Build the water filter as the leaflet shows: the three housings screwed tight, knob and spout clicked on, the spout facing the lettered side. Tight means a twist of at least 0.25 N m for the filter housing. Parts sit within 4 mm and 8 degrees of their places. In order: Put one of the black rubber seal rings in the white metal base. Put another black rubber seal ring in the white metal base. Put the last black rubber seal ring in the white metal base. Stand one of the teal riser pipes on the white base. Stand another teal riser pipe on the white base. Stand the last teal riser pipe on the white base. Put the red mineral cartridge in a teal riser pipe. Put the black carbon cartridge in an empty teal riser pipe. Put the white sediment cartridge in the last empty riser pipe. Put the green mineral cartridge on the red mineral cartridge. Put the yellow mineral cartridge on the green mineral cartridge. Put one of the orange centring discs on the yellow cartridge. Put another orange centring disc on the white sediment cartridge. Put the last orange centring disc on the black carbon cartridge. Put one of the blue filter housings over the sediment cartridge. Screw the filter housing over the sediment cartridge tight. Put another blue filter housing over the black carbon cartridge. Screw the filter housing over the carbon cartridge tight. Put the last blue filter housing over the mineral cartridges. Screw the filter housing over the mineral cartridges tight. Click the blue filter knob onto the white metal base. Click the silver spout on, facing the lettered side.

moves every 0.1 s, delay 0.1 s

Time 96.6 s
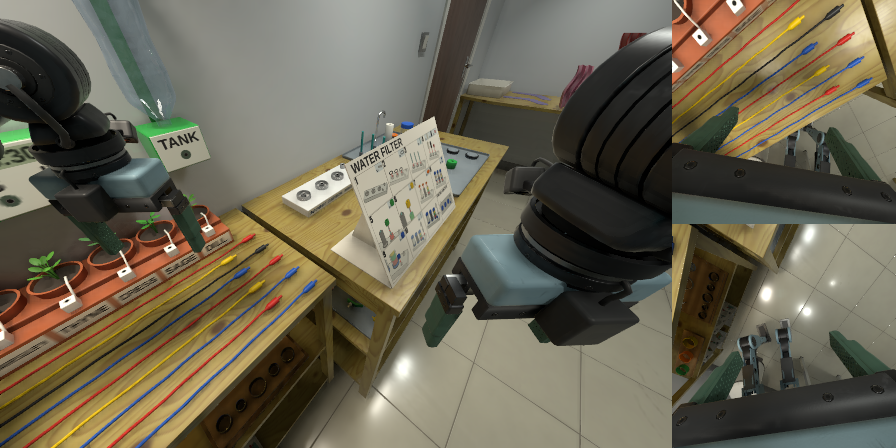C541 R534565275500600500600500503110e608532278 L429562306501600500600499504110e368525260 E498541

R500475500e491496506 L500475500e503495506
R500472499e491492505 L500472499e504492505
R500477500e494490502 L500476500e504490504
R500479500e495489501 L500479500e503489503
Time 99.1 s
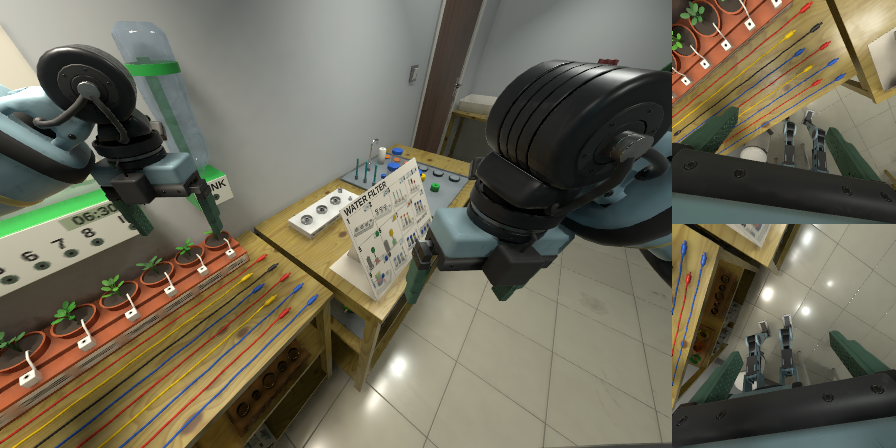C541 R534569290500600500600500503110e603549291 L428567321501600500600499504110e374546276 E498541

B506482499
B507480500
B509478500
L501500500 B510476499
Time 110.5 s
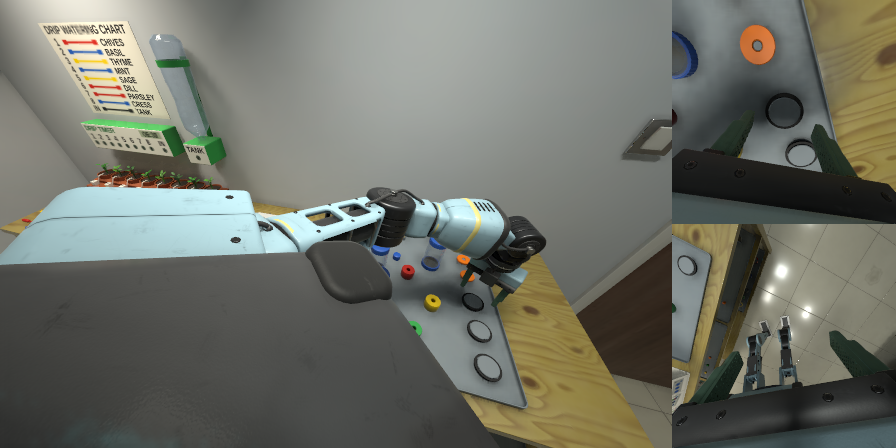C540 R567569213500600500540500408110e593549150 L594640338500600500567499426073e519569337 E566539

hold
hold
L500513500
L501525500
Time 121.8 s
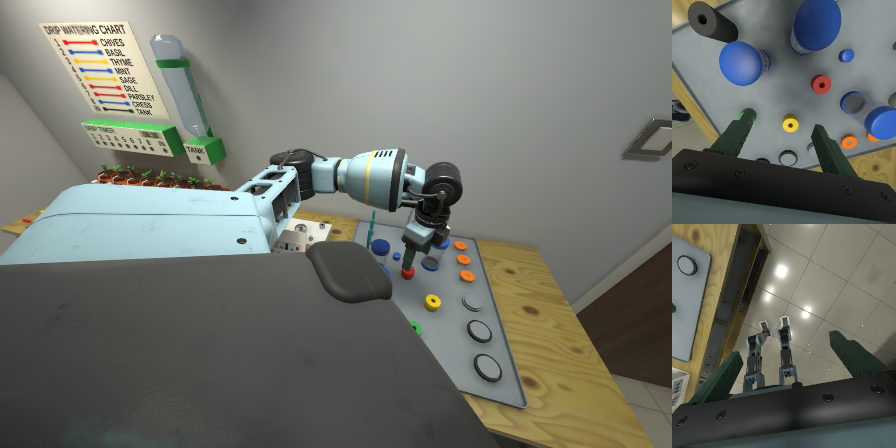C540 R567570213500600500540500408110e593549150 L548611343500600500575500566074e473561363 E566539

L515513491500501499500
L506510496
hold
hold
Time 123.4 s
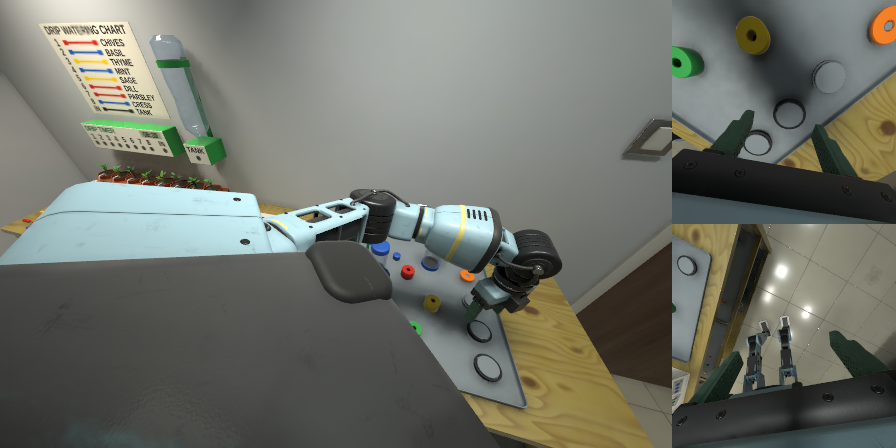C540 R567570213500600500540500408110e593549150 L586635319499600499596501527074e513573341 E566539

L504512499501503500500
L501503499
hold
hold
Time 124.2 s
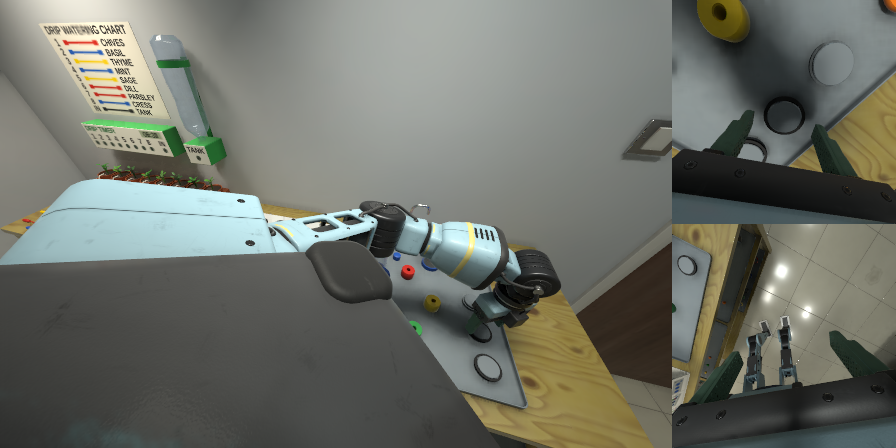C540 R567570213500600500540500408110e593549150 L589646317500600499598500521074e515578337 E566539

L500510500500499500500
hold
hold
L500500500500500500479
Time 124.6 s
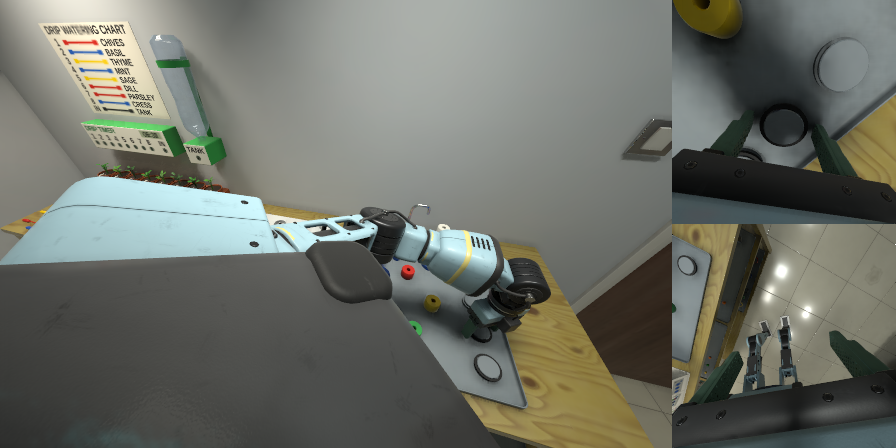C540 R567570213500600500540500408110e593549150 L589651317500600499597500522074e515580335 E566539

hold
hold
hold
hold
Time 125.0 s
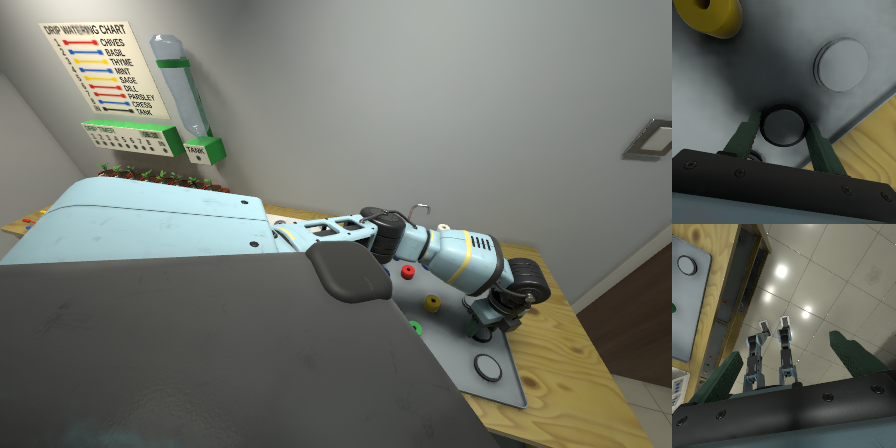C540 R567570213500600500540500408110e593549150 L589651317500600499597500522057e515580335 E566539

L500499500500500500495
hold
L500500500
hold
L500500500
L500497500
L500493500
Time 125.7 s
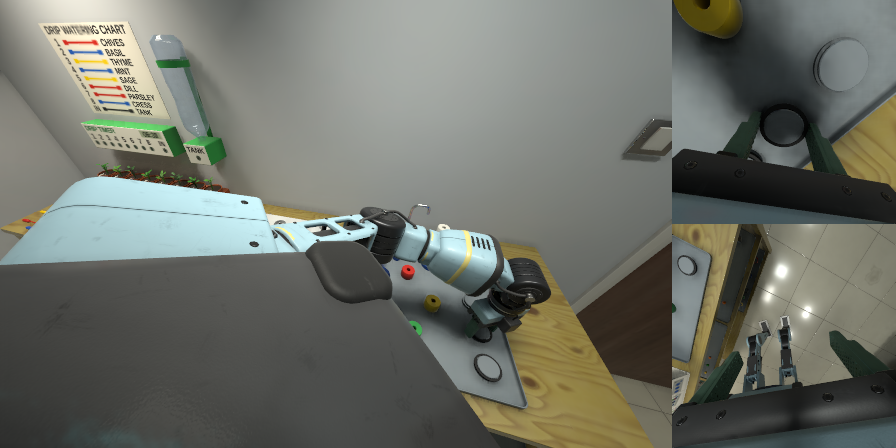C540 R567570213500600500540500408110e593549150 L589651317500600499597500522057e515580335 E566539

L500485500
L500477500
L500464500
L499453501
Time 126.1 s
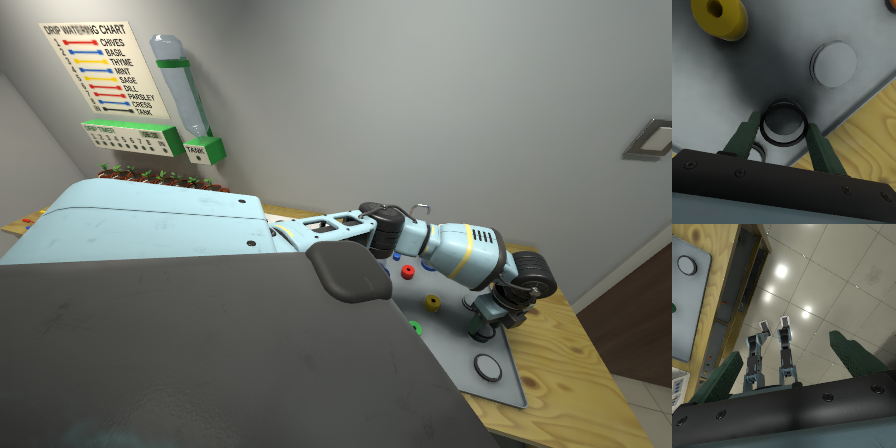C540 R567570213500600500540500408110e593549150 L589644317500600499597500522057e515577337 E566539

L495450504
L489454507500499500500
L479461514499498500500
L469468521499498501500
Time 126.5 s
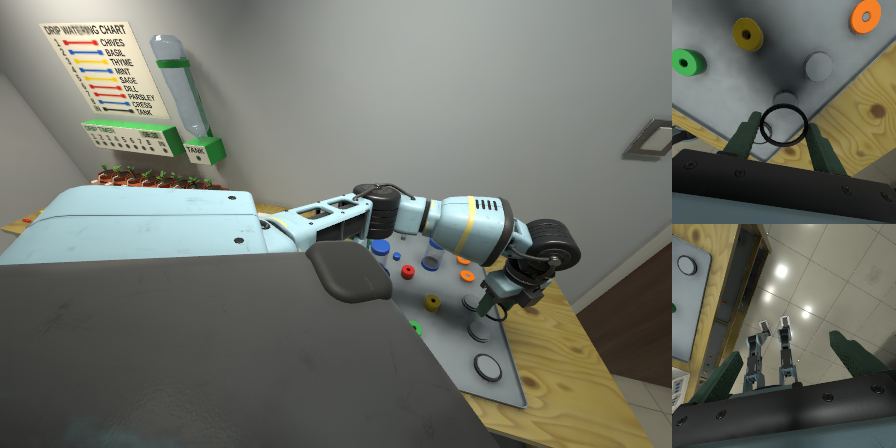C540 R567570213500600500540500408110e593549150 L587624319501600499597499523057e513568343 E566539

L461478526500498501500
L458484529500497500500
L456490530
L455494530499498501500
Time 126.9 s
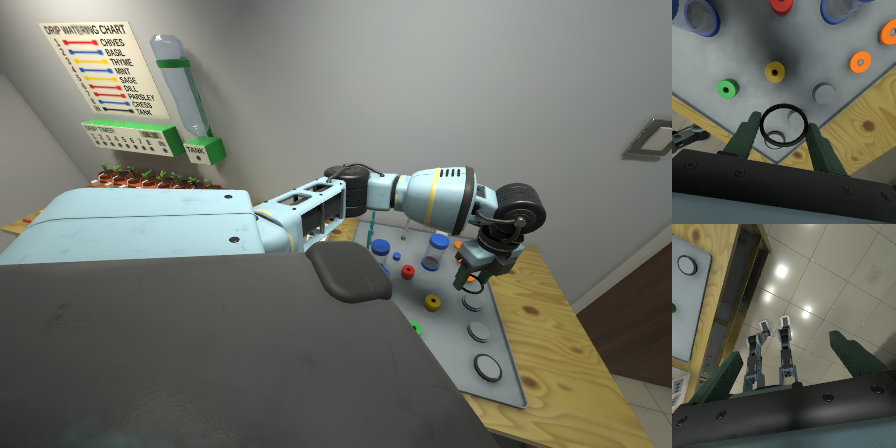C540 R567570213500600500540500408110e593549150 L571612330501600499597499526057e497564354 E566539

L455498531500498501500e453491517
L455500531500498501500
L456501530500498501500
L455502530500498500500
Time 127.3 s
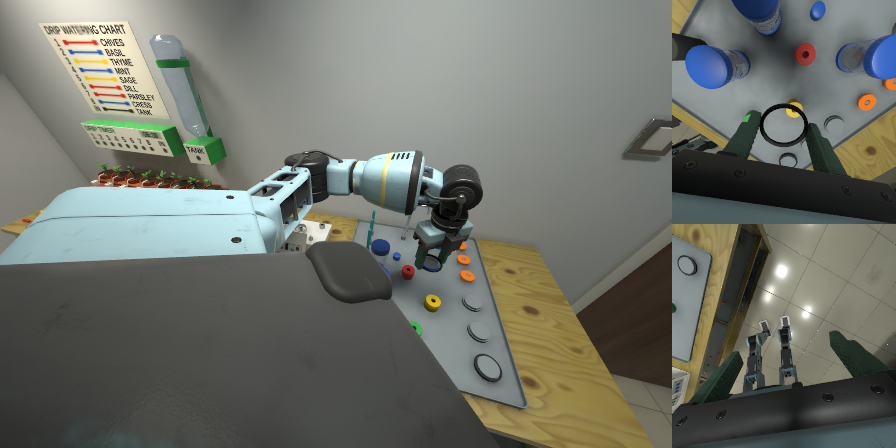C540 R567570213500600500540500408110e593549150 L551611343501600499596499529057e476560362 E566539

L455502530500498500500
L455502530499498500500
L456502531499498501500
L456503531500498501500
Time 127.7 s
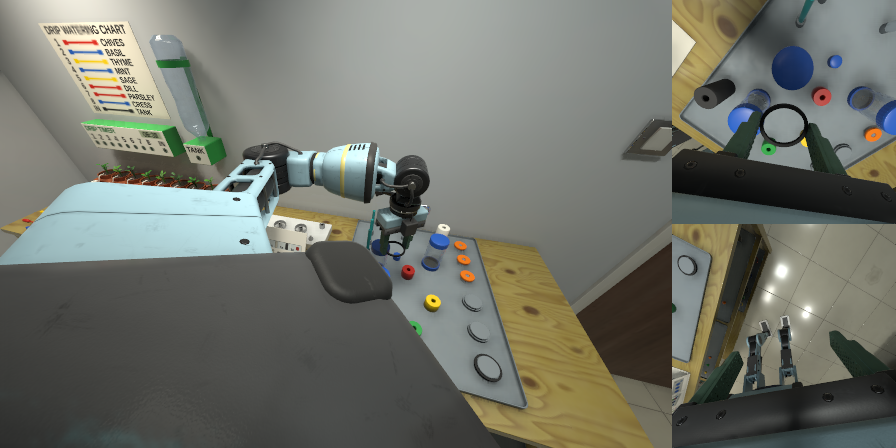C540 R567570213500600500540500408110e593549150 L532612357501600499595499532057e454556364 E566539

L456503530500498500500
L455502530500498500500
L455502530500498500500
L455503530500498500500
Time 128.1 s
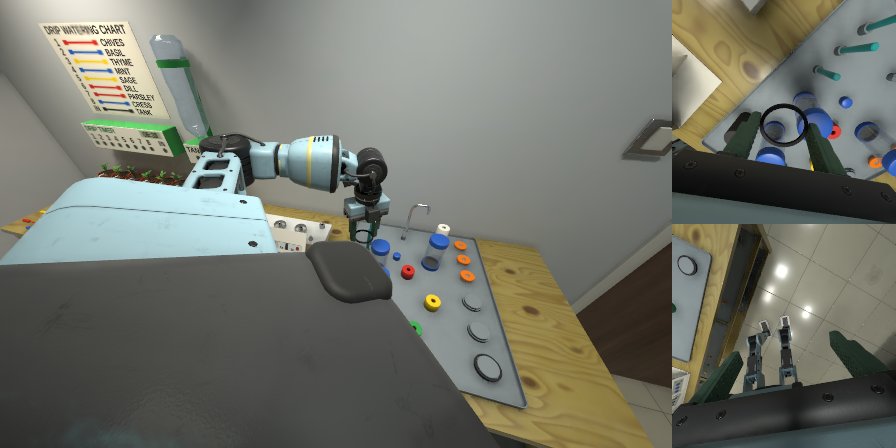C540 R567570213500600500540500408110e593549150 L512613370501600499594500535057e435551361 E566539

L455503530500498500500
L456502531500498501500e473490487
L456502531500497501500e476492487
L456502531e480492488
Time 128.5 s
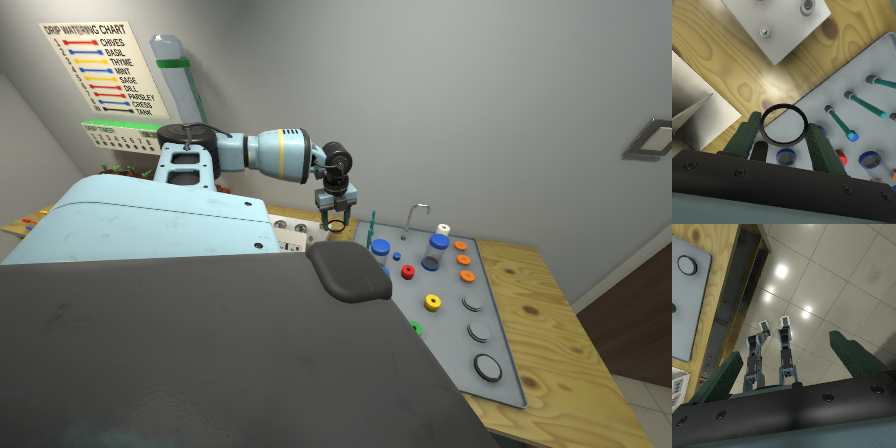C540 R567570213500600500540500408110e593549150 L493614384501600499593500537057e422545355 E566539

L455503530500498500500e483492489
L456504530500498500500e485495490
L456505530501498500500
L456508530501498500500
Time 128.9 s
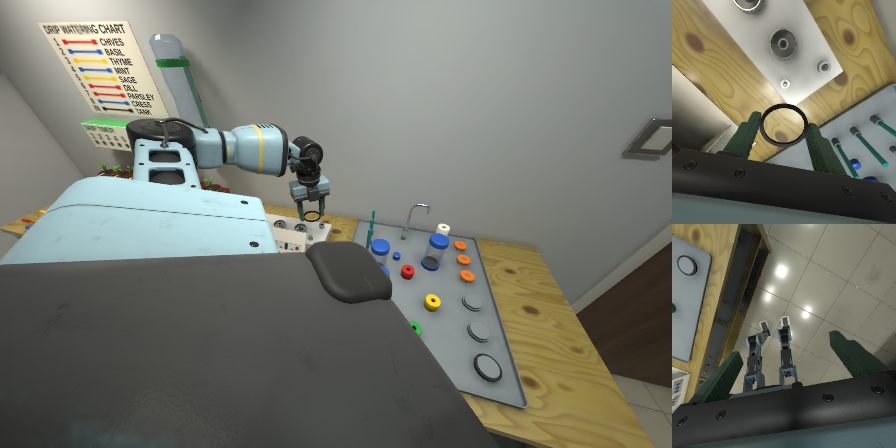C540 R567569213500600500540500408110e593549150 L473615397501600499591500540057e414542350 E566539

L456512530500498500500
L457514529500498500500
L460520528500498501500
L463526526500498501500
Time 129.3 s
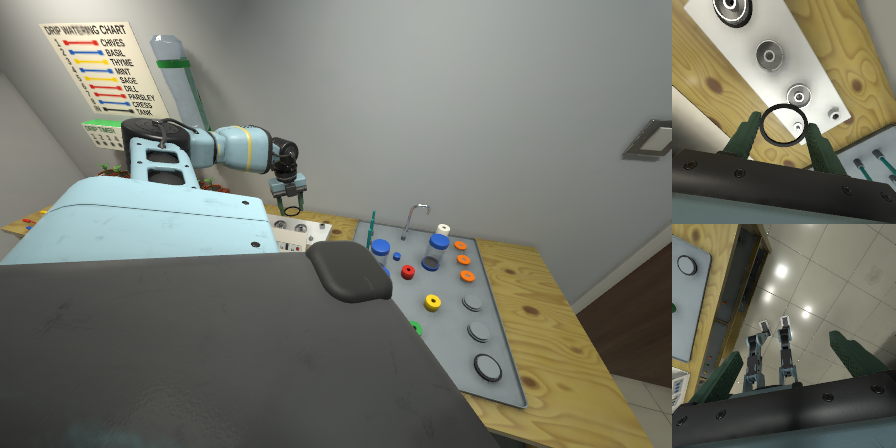C540 R567570213500600500540500408110e593549150 L454620411501600499590499543057e413541349 E566539

L471531520501498500500
L480533514501498500500
L489529508
L495522504
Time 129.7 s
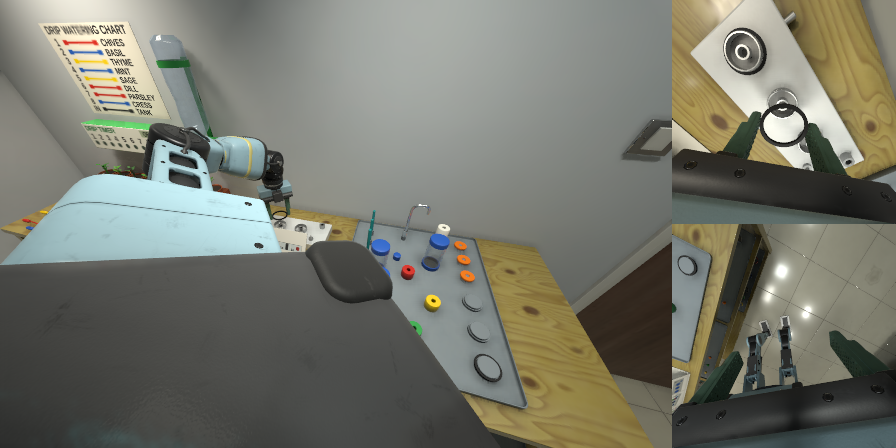C540 R567570213500600500540500408110e593549150 L441633420501600499589499546057e419546353 E566539

L498512501
hold
hold
hold
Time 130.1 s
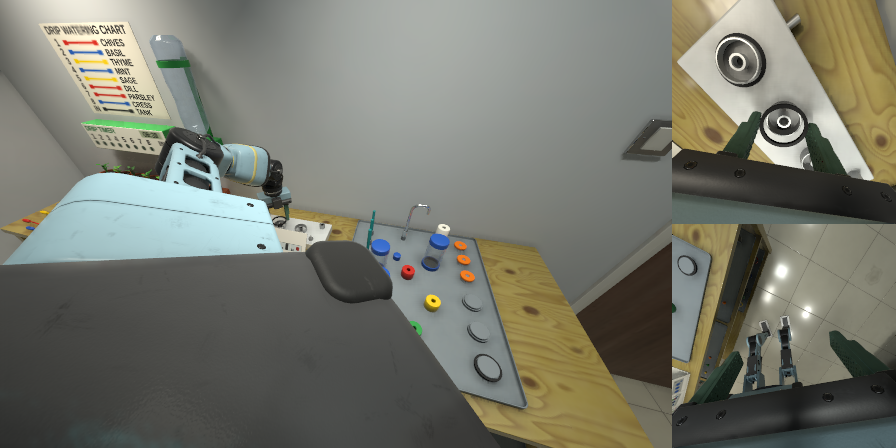C540 R567570213500600500540500408110e593549150 L439639421501600500589499546057e422548355 E566539

L501502499
L501504499
L501505499
L500505500
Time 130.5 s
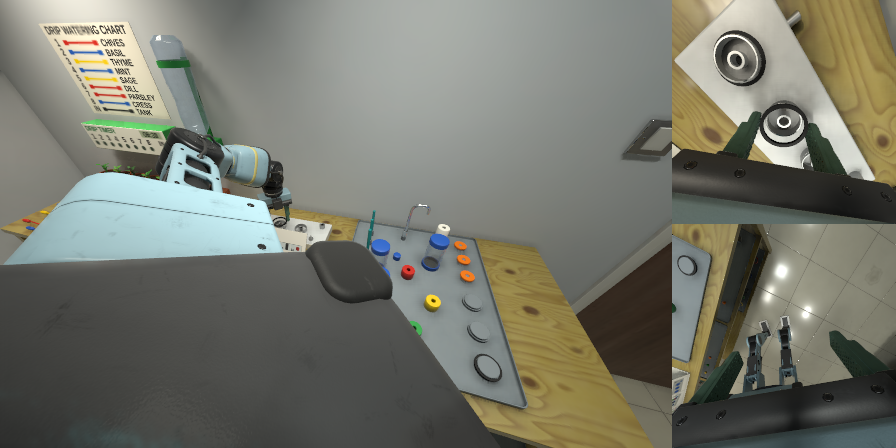C540 R567570213500600500540500408110e593549150 L440640420501600500589499546057e422548355 E566539

L500506500
L500506500
L500507500
L500507500
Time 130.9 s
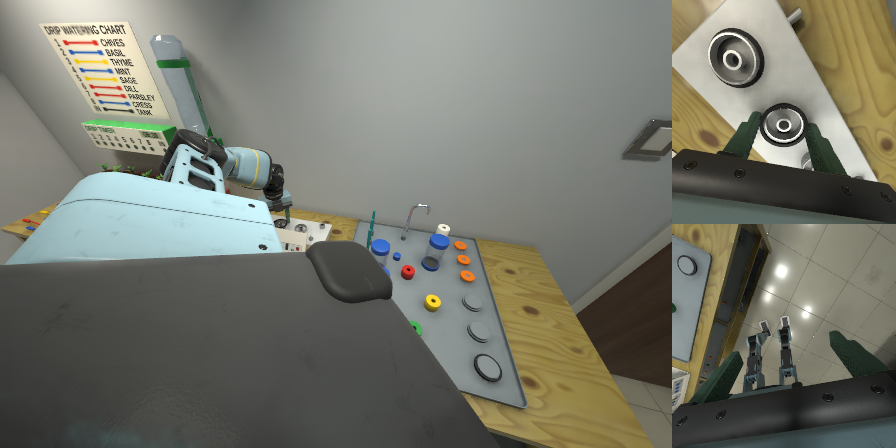C540 R567570213500600500540500408110e593549150 L440643421501600500589499546057e423549356 E566539

L501506500
L501504500
hold
L501502499
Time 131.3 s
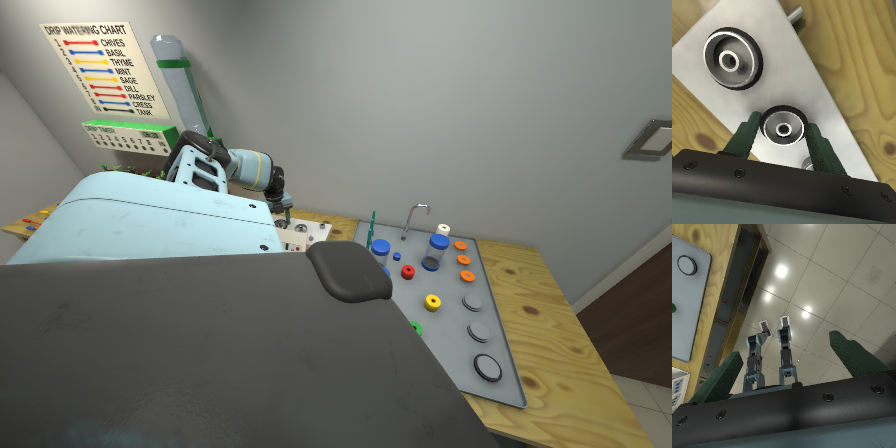C540 R567570213500600500540500408110e593549150 L440645421501600500589500546057e424550356 E566539

hold
hold
L500500500500500500500
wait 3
L500500500500500500511
hold
hold
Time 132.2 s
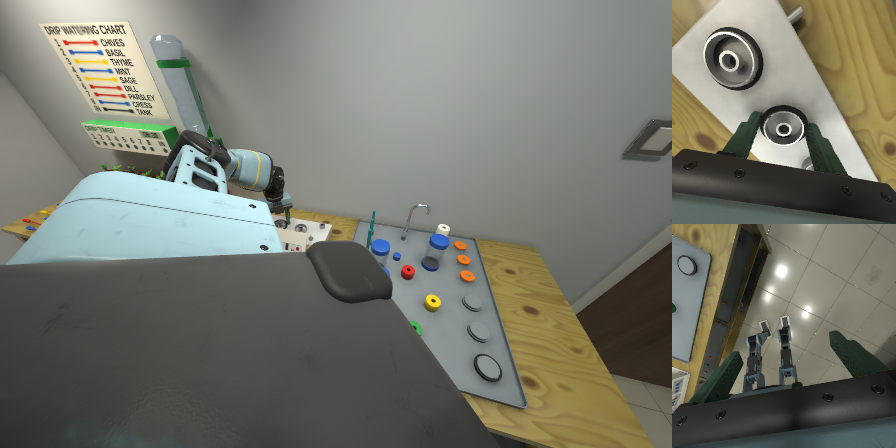C540 R567570213500600500540500408110e593549150 L439644421501600500589500546065e424550356 E566539

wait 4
L500497501
L500495501
L500495501
L500495501
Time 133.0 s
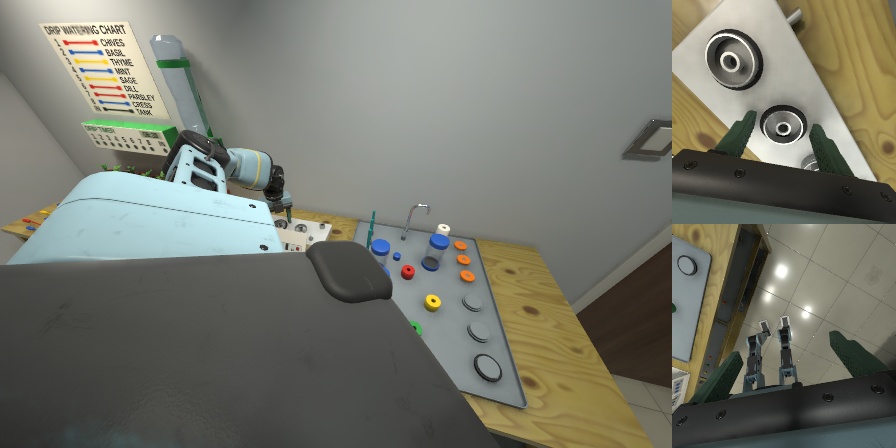C540 R567570213500600500540500408110e593549150 L439643421501600500589500546068e424549356 E566539

L500495501
L499496501
hold
L500499500
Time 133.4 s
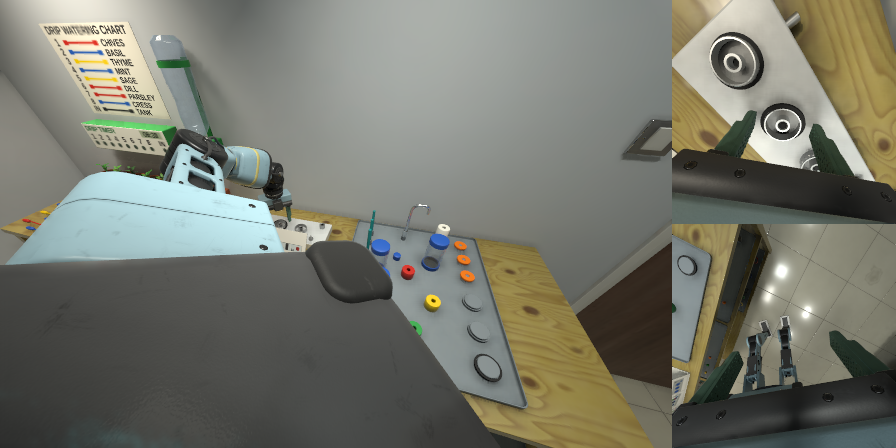C540 R567570213500600500540500408110e593549150 L439641421501600500589500546068e423549356 E566539

L501500500500500499482
hold
L500500500500500500500
L500500500
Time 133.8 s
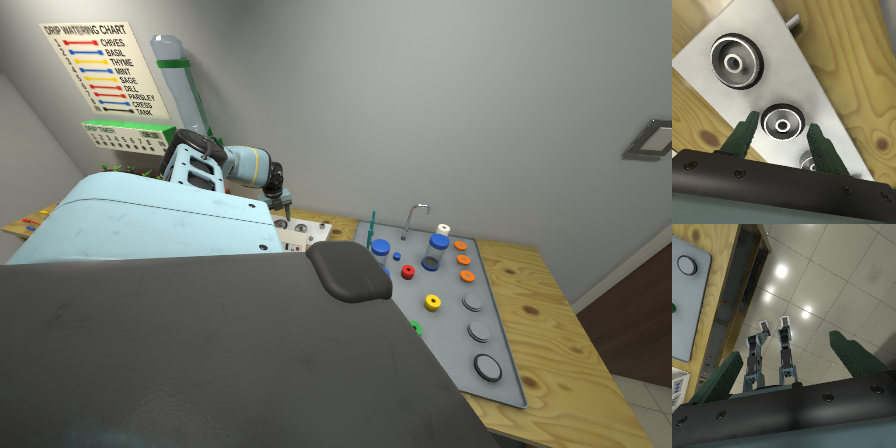C540 R567570213500600500540500408110e593549150 L439641421501600500589499546055e423549356 E566539

hold
L500502500
L500504500
L500505500
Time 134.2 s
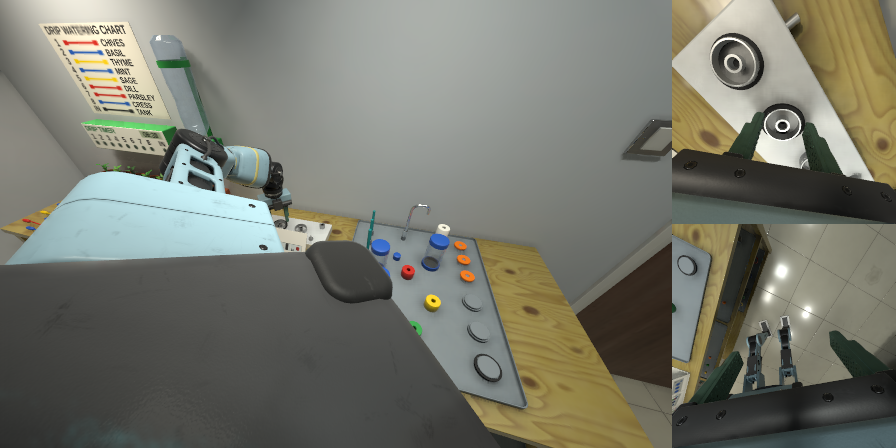C540 R567570213500600500540500408110e593549150 L439641421501600500589499546050e423549356 E566539

L500505500
L500504500
L500503500
L500502500
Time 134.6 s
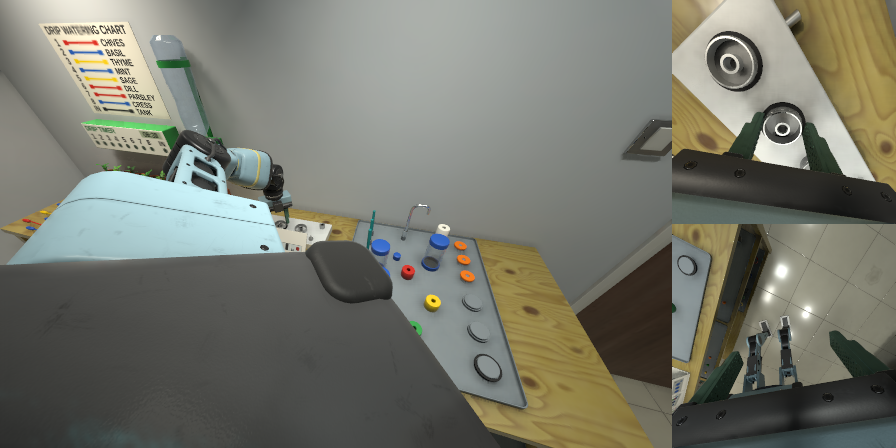C540 R567570213500600500540500408110e593549150 L439643421501600500589499546050e424550356 E566539

hold
hold
L500487500
L501473499500501500523
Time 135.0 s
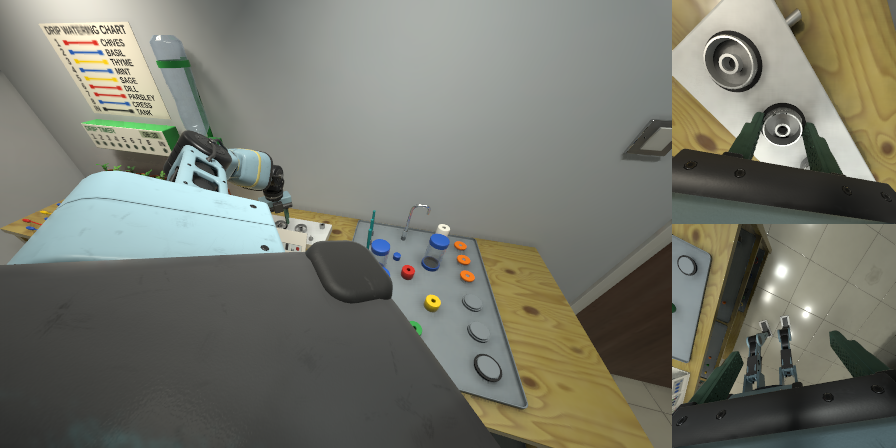C540 R567570213500600500540500408110e593549150 L439644421501600500589499546050e425550356 E566539

L507462493500504500500
L516458486500506500500
L525462479500507500500
L532471472500508500500e484489489
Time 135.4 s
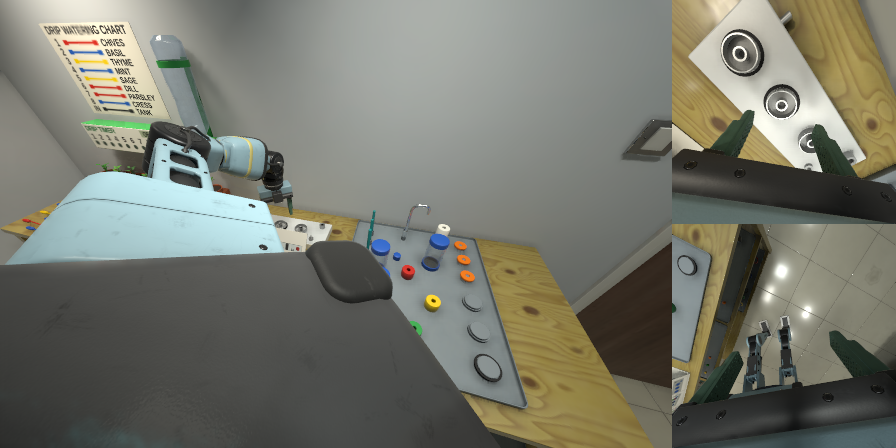C540 R567570213500600500540500408110e593549150 L443629418501600500591499542073e417543352 E566539

L537478468499508500500e488493491
L539483467499508500500e494495495
L540488466500508500500
L540491465500508500500
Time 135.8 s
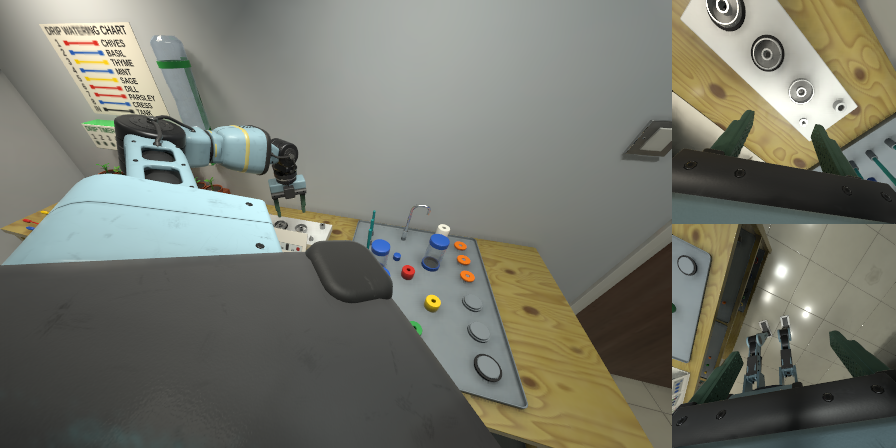C540 R567570213500600500540500408110e593549150 L458618405501600500595499530073e412539348 E566539

L541492465499507500500
L541494465499507500500
L541495465500508500500
L541495465500508500500
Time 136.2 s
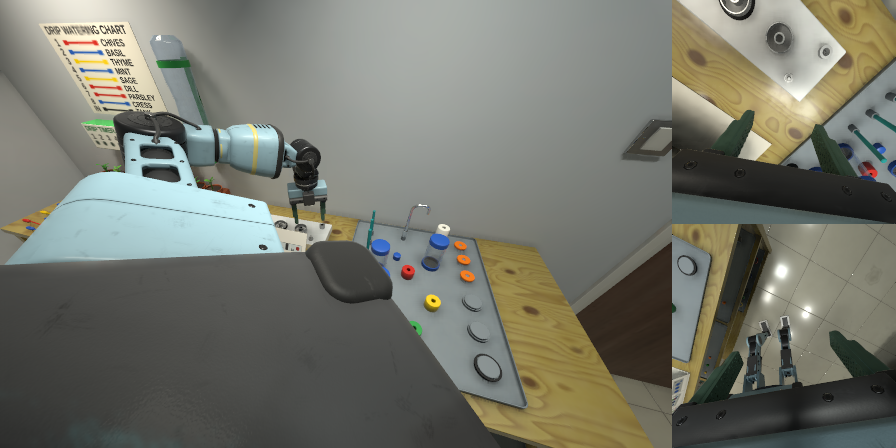C540 R567570213500600500540500408110e593549150 L476614390501600500598499519073e413538349 E566539

L541494465499508500500e517512512
L541494465499508500500e519516513
L541494466500508500500
L541495465500508500500
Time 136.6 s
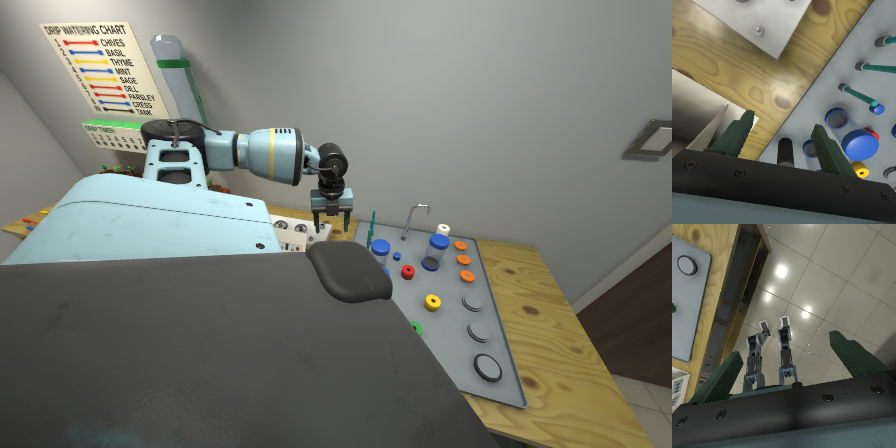C540 R567570213500600500540500408110e593549150 L494612374500600500600500507073e420543354 E566539

L541495465500508500500
L541495465499507500500
L541494465499507499500
L541494465500508499500
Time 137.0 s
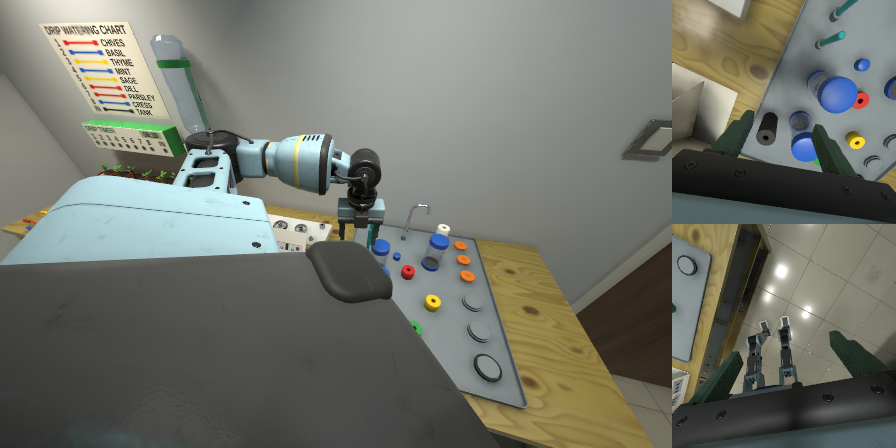C540 R567570213500600500540500408110e593549150 L512609358500600500600500495073e435550360 E566539

L541495465500508500500
L542495465500508500500
L542495466500508500500e553512501
L541494466500508500500e553508498
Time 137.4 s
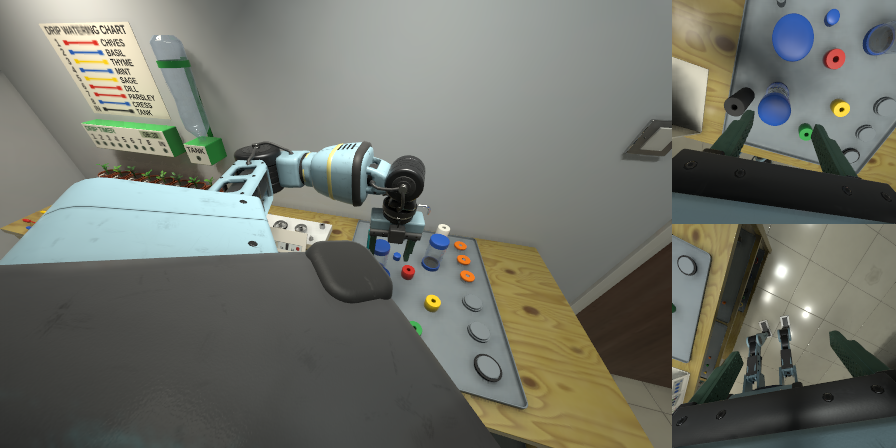C540 R567570213500600500540500408110e593549150 L530607343500600500599500483073e456558364 E566539

L541494465500508500500
L540496464500507500500
L541496465500507499500
L541498465500508499500
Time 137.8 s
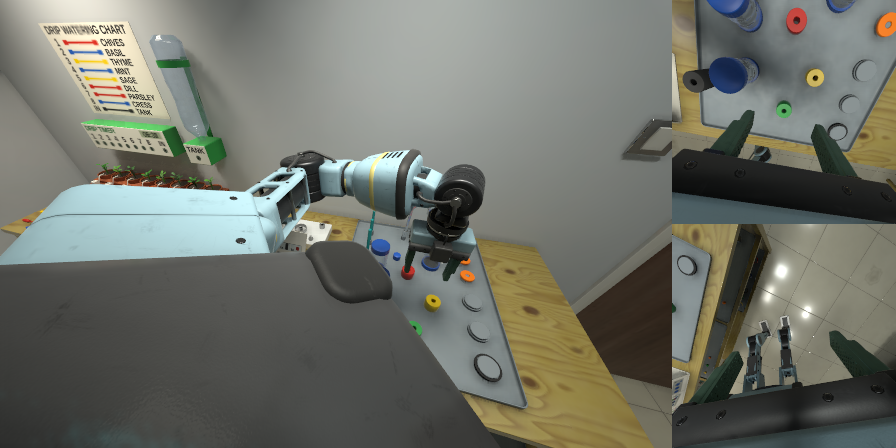C540 R567570213500600500540500408110e593549150 L548604327500600499596500472073e480562361 E566539

L541500465500508500500
L541503465500508500500
L541507466500508499500
L539513467500508499500
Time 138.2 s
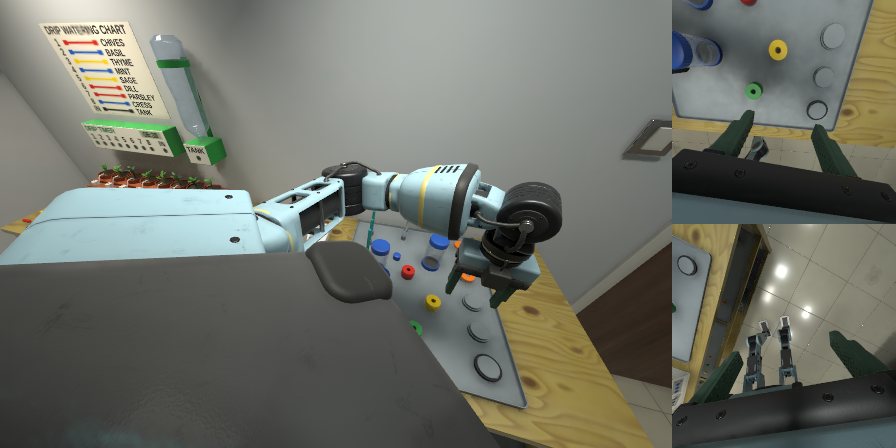C540 R567570213500600500540500408110e593549150 L566605312499600499592500461073e502564352 E566539

L535522470500507500500
L529530475500507500500
L519540484500506499500
L509546493500505499500
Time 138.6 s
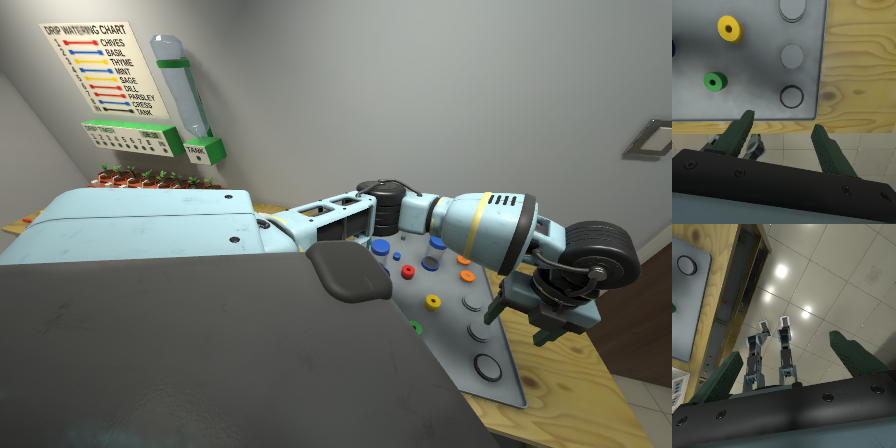C540 R567570213500600500540500408110e593549150 L581613298499600499587501451073e517567340 E566539

L502547498
L500543500
L500534500
L500525500
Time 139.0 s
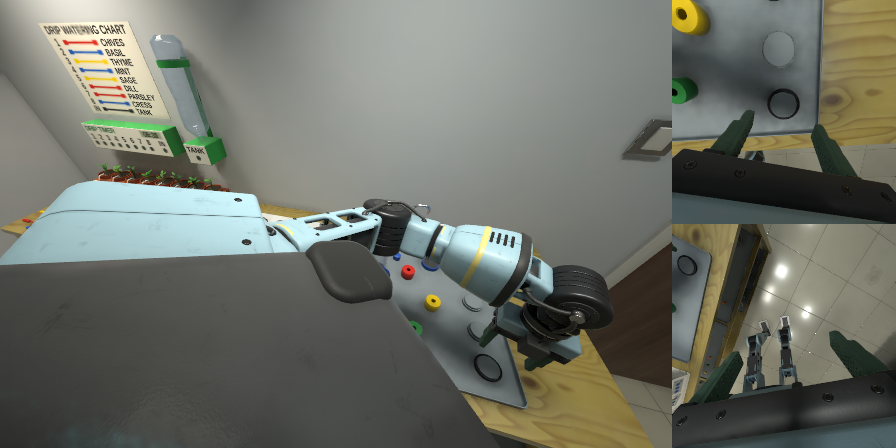C540 R567570213500600500540500408110e593549150 L584633296499600499585500447073e518576335 E566539

L500513500
hold
hold
L499513500
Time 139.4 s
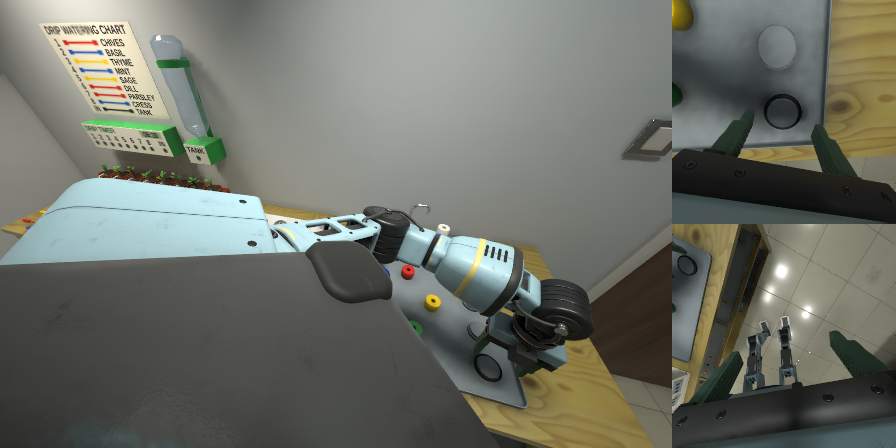C540 R567570213500600500540500408110e593549150 L584640296500600499585500447073e517579334 E566539

L498526500
L498527500
L500519500
L500510500
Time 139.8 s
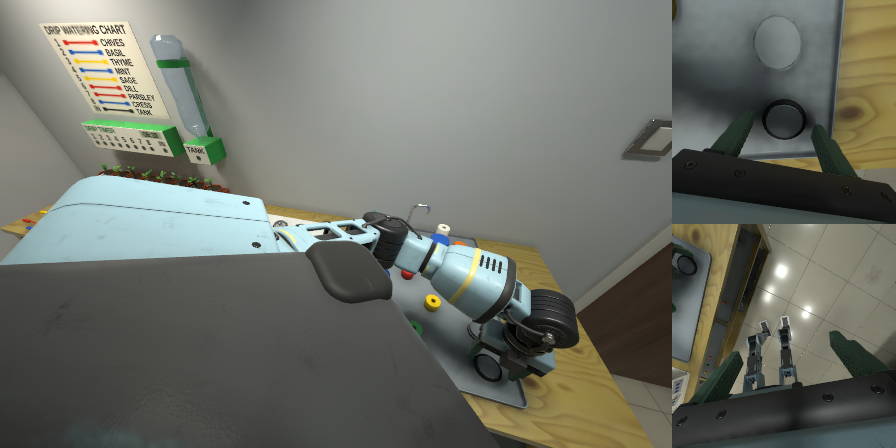C540 R567570213500600500540500408110e593549150 L583648296500600499585500447073e516582333 E566539

hold
L500500500
L500500500500501500479
hold
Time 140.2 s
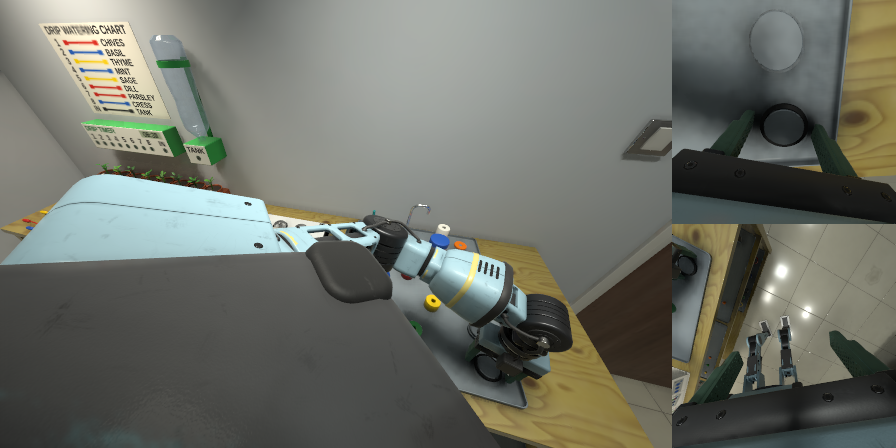C540 R567570213500600500540500408110e593549150 L583651296500600499585500447073e516583332 E566539

hold
hold
hold
L500500500500500500495
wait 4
L500497500
L500493500
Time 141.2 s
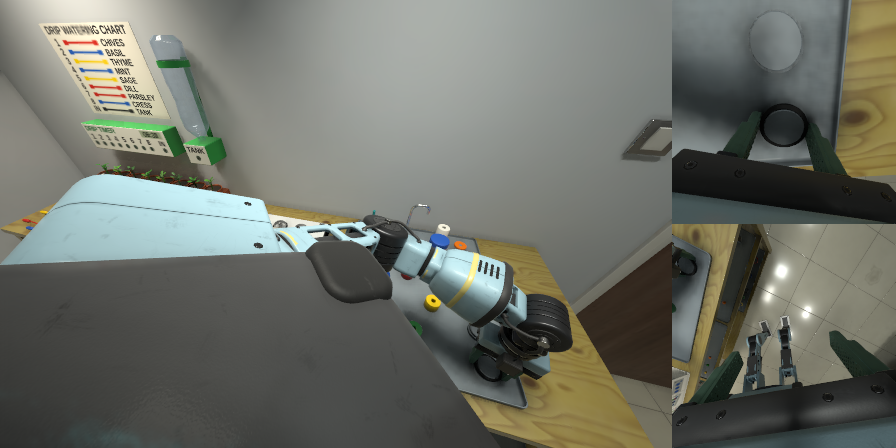C540 R567570213500600500540500408110e593549150 L583650296500600500584500446057e516583332 E566539

L500485500
L500476500
L500463500
L500453500
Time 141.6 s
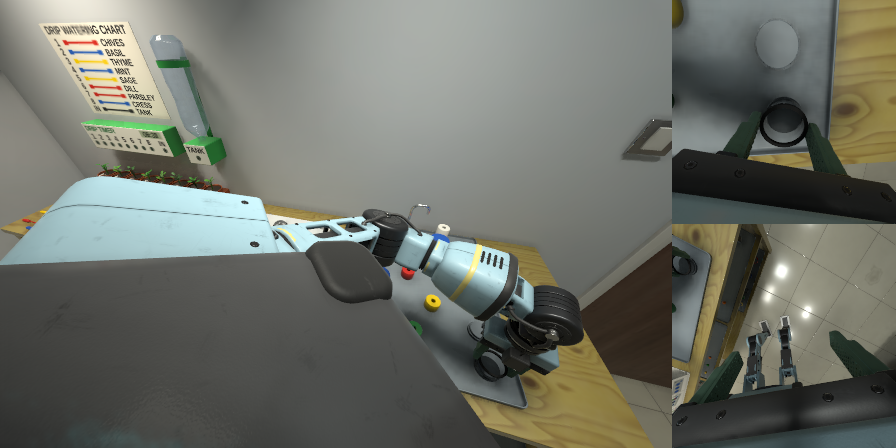C540 R567570213500600500540500408110e593549150 L583642296500600499584500446057e516580334 E566539

L500447500500499500500
L498447501
L493452506500497501500
L487458513500495501500
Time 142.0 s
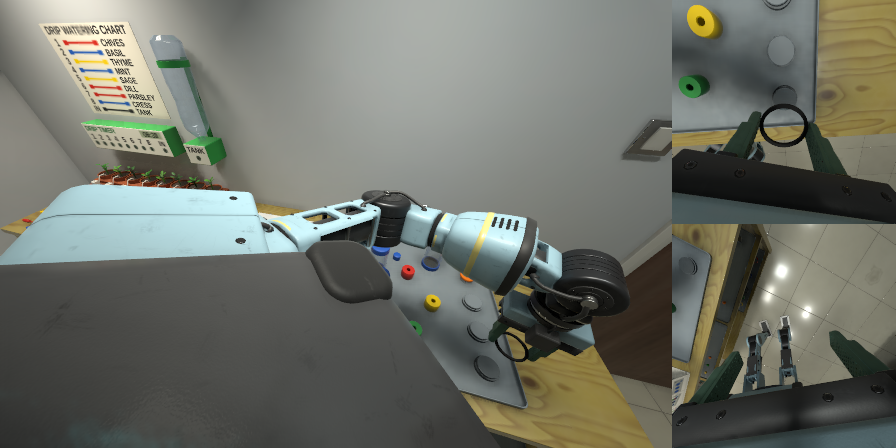C540 R567570213500600500540500408110e593549150 L583619296501600500585499447057e517571338 E566539

L478466522500494500500
L469473530500494500500
L464482535499494501500
L462489536499493501500
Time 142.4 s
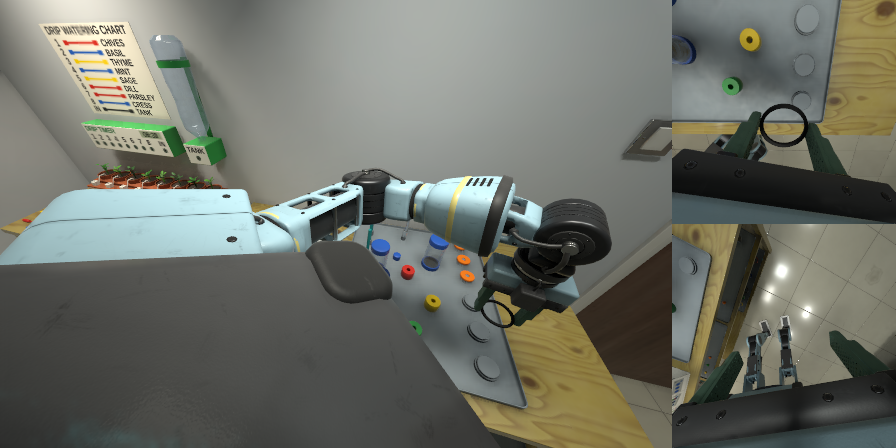C540 R567570213500600500540500408110e593549150 L572605307501600500589499455057e509564347 E566539

L461495537500493500500
L461498537500494500500
L461501538500494501500
L461503538500493501500
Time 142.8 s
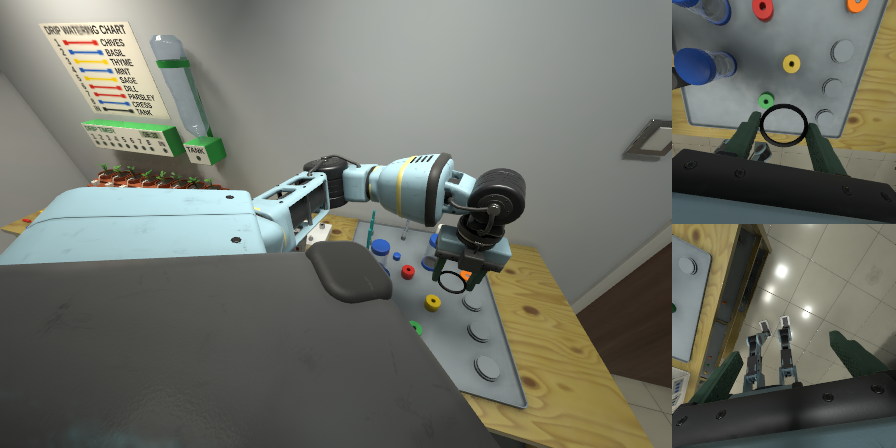C540 R567570213500600500540500408110e593549150 L555603324501600499593499464057e489562358 E566539

L461504537500493501500
L461504537500494500500
L461505537500494500500
L461505537500494500500
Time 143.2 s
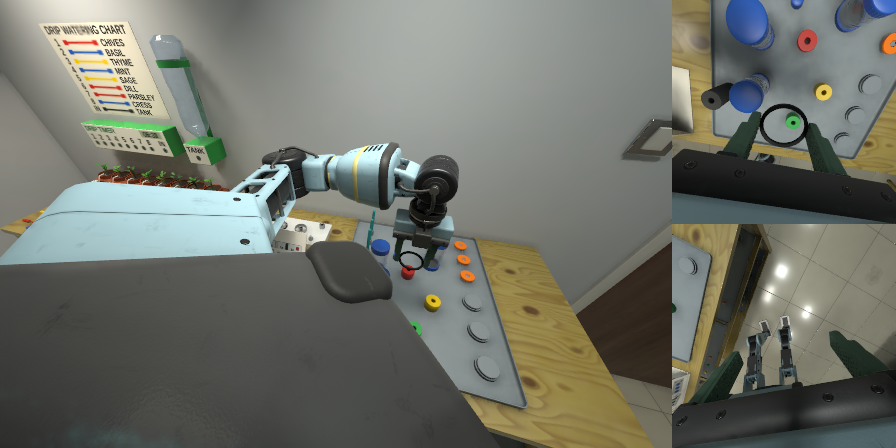C540 R567570213500600500540500408110e593549150 L538605340501600499597499474057e467560363 E566539

L461505538500493501500
L461505538500493501500
L461505537500494500500
L461505537500494500500
